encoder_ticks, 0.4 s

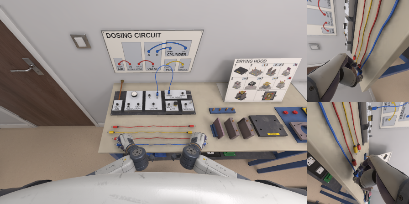R joints -4 35 -54 108 -39 -90 47, 343 -282 28, 1 -71 -70, 100 0 1, 2, tips 15 35 125, 16 59 126, 7 44 64, -10 41 57, -22 41 51. L joints 0 22 -61 103 -44 -99 45, 336 188 28, -1 71 -71, -100 -2 -1, 3, tips 15 -34 124, 15 -61 125, 7 -45 63, -10 -43 56, -22 -41 51. Torso joints 893. Base. Head 0 55. Camera 122 0 754, 57 0 -82, 0 -100 0
1999,2443,1436,3278,1606,1022,2582,2,15,35,125,16,59,126,7,44,64,-10,41,57,-22,41,51,2044,2296,1358,3218,1551,925,2564,3,15,-34,124,15,-61,125,7,-45,63,-10,-43,56,-22,-41,51,893,0,0,2048,2048,2673

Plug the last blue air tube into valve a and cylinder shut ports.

1993,2487,1517,3395,1715,1043,2628,0,16,41,123,17,53,124,7,45,66,-10,42,58,-21,41,53,2035,2317,1431,3346,1623,943,2585,0,15,-38,123,16,-58,124,7,-44,66,-10,-42,59,-21,-40,53,894,0,0,2048,2048,2673
